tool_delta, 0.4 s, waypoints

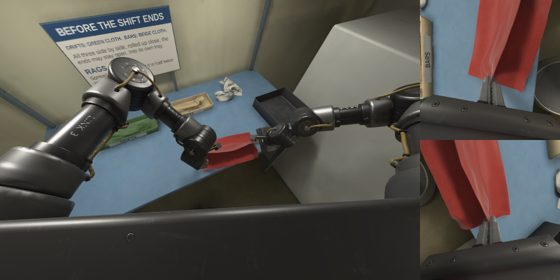R 230 611 381, -22 88 42, -22 -46 86, 2. L -38 611 309, 7 88 48, 21 46 -86, 2. Base. Head -3 57. Camera 673, 0 84 54, 100 0 0

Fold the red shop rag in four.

R500495501499500500503 L500505501501500500501 B500500500
